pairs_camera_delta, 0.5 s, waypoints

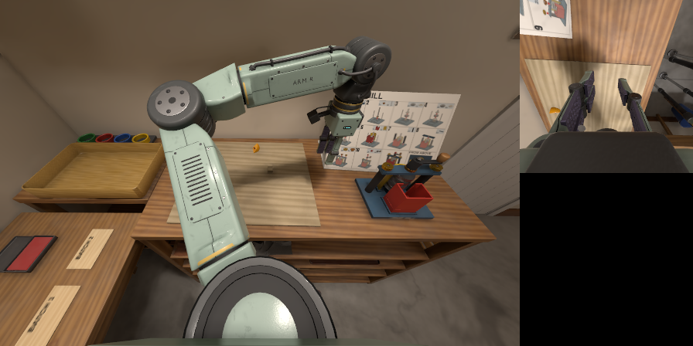R 204 -59 524, 1 66 75, 3 75 -66, 39. Base. Head 0 49. Camera 1336, 0 -66 -75

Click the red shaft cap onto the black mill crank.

position x=-194 y=+16 z=+42 rotation rx=-0.3 ry=-0.2 rz=+0.2
